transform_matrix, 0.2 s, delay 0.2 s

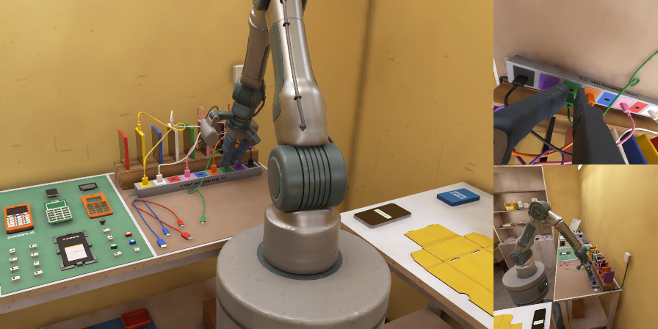R 572 108 63, 25 23 -94, -43 90 10, 13. Base. Camera -764 212 622, 91 -11 -39, -11 -99 3
matrix: -0.868 -0.431 0.246 0.572 -0.381 0.896 0.227 0.108 -0.318 0.103 -0.942 0.063; gripper: 0.013
base: 0.000 0.000 0.000

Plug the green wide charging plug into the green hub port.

matrix: -0.868 -0.431 0.247 0.571 -0.381 0.896 0.226 0.109 -0.319 0.102 -0.942 0.054; gripper: 0.000
